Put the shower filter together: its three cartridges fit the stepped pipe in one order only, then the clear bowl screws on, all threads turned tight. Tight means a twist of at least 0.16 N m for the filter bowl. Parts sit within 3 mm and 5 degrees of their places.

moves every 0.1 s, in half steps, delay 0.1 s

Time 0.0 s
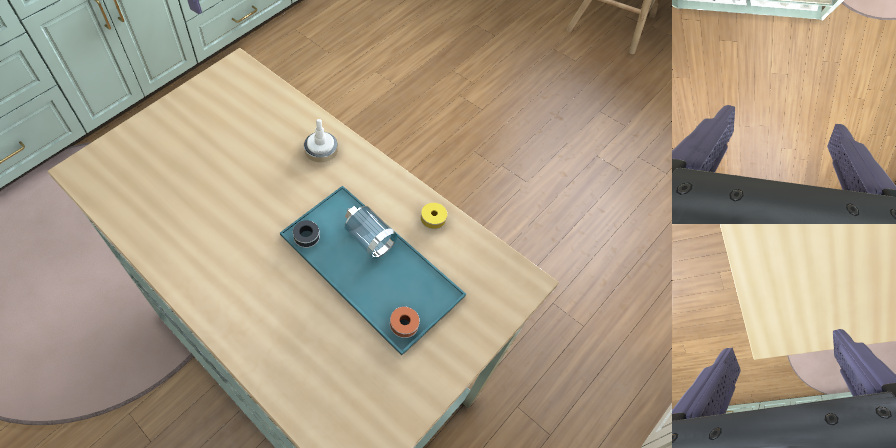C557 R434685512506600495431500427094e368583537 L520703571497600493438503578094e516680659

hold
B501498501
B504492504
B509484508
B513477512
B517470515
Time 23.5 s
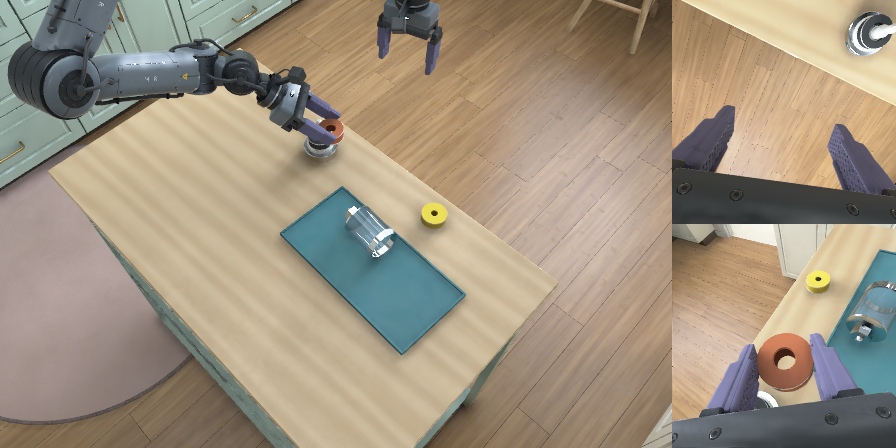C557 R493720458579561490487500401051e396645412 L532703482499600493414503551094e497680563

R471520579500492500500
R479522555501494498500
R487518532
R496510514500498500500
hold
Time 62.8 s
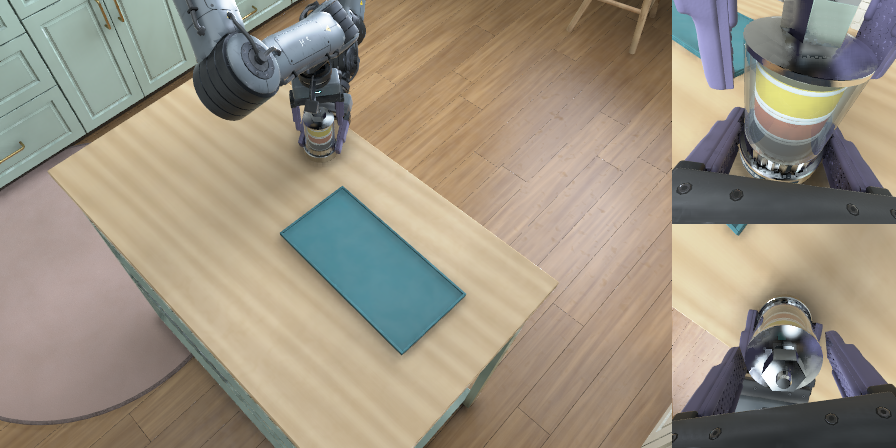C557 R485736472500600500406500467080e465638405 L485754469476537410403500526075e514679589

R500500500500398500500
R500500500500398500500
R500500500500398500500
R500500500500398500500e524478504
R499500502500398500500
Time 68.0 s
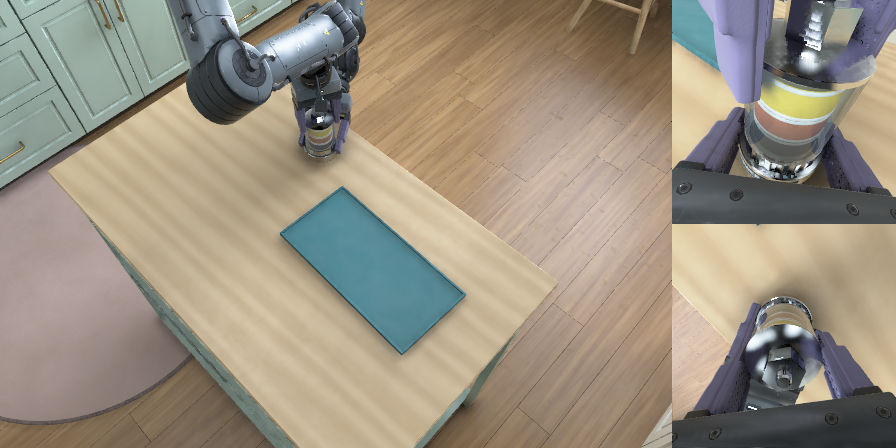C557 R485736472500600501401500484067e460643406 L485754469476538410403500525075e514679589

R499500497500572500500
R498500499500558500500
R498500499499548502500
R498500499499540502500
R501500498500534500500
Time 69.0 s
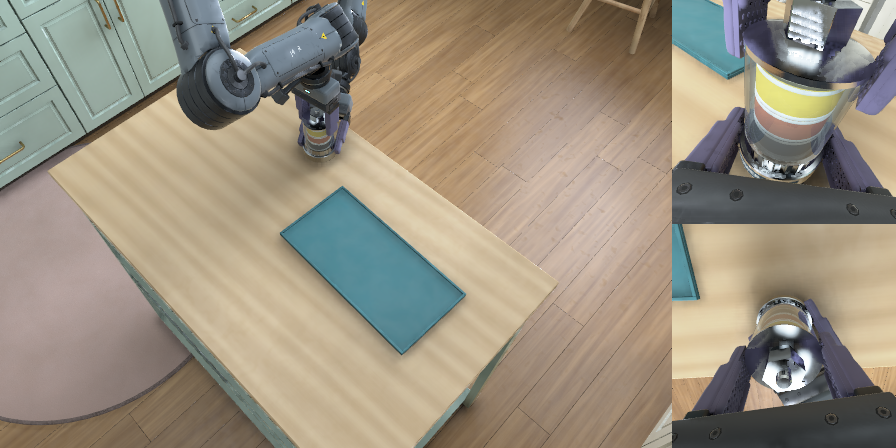C557 R485736472500600500425500566067e456647407 L484754469473537411404500529076e515679588

hold
hold
hold
hold
R500500500501498498522 L498500499500502500518
hold
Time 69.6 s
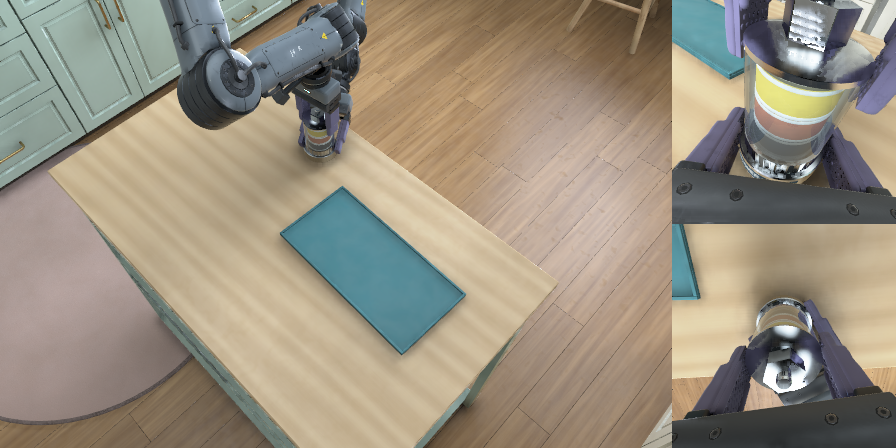C557 R485736472500600500421500562067e456646407 L485754469475537411404500527075e514679589

hold
hold
hold
L500500500500500500500
hold
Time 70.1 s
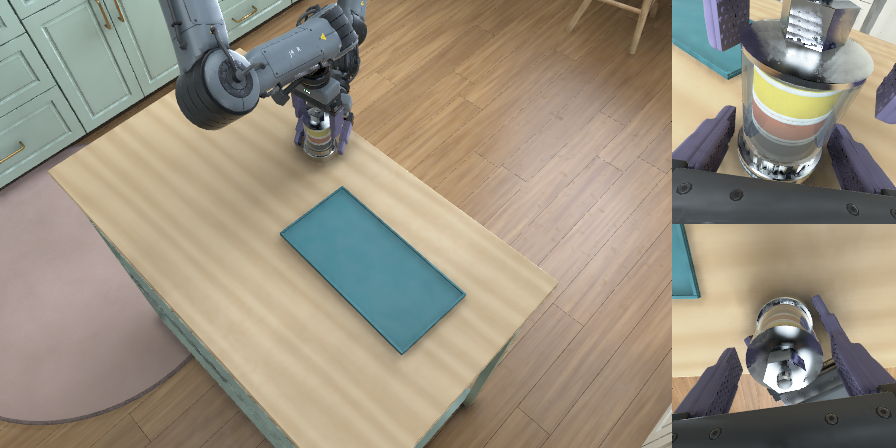C557 R485736472501600500421500561089e455646406 L484754469475537411404500527093e514679589

hold
R499494502 L503500507
R500482500e513490499 L505498518
R502464501e529472492 L509496537
R502438501e544452488 L519490560
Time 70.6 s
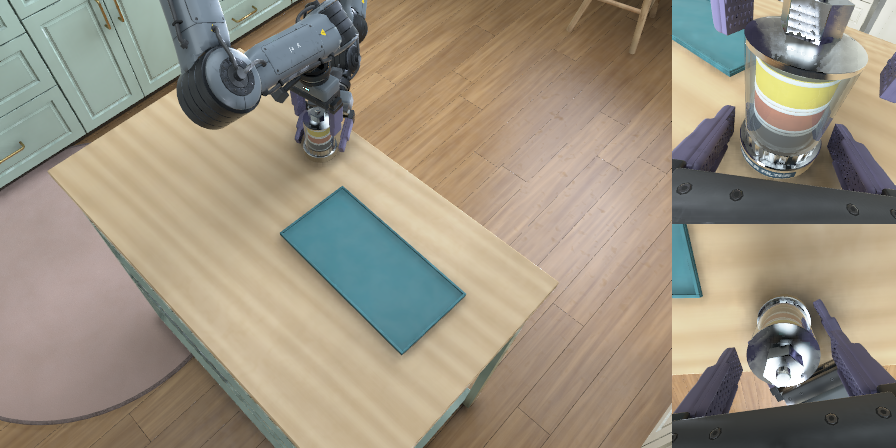C557 R485732472501600500421501561089e458643405 L485754473475537411404500527093e516678593

R500422500e551436488 L522476576
R500418500e554426490 L522456576
R500428500e549430494 L518442569
R500450500e539444499 L516436560
R498472499e524460499 L513444549
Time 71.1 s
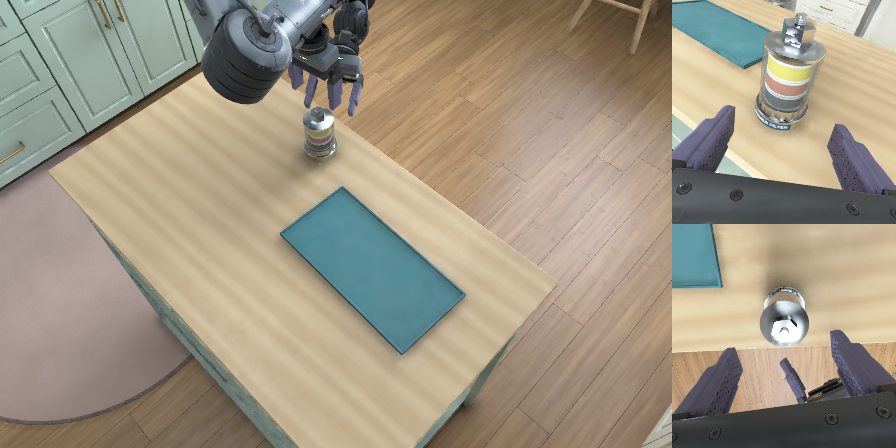C557 R485713472501600500421501561089e471625403 L491741493475538411404500527093e524669614

L510460533
L504478517
R500500500
L500498500
hold
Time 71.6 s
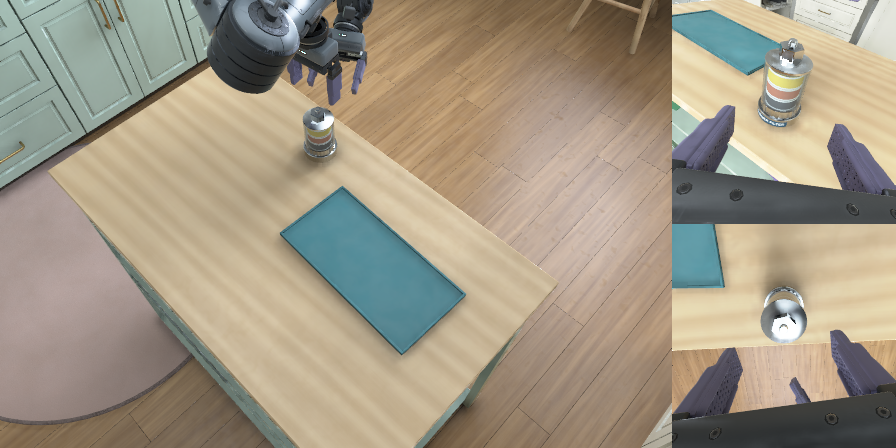C557 R485711472501600500421500561089e472623402 L492735498475538411404500527093e526665620

hold
hold
hold
hold
hold
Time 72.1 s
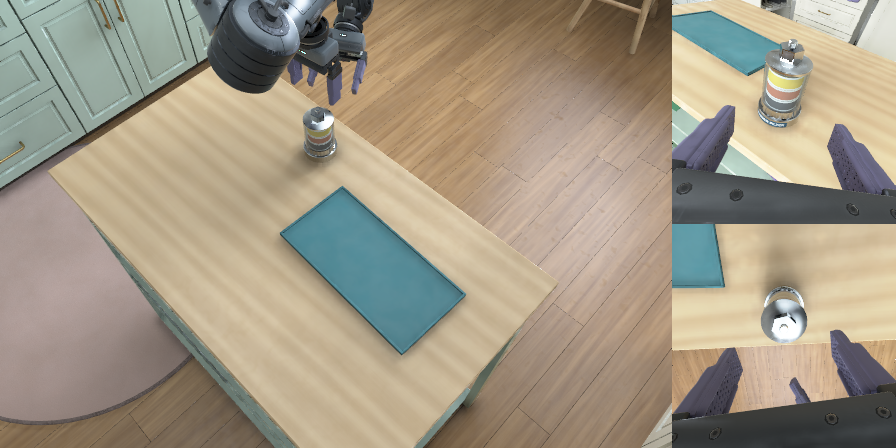C557 R485711472501600500421500561089e472623402 L492735498475537411404500527093e526665620

hold
hold
hold
hold
hold
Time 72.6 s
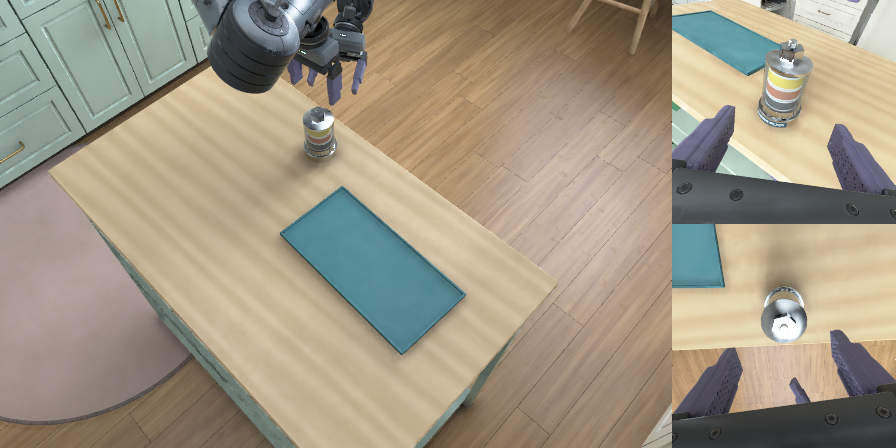C557 R485711472501600500421500561089e472623402 L492735498475537411404500527093e526665620

done
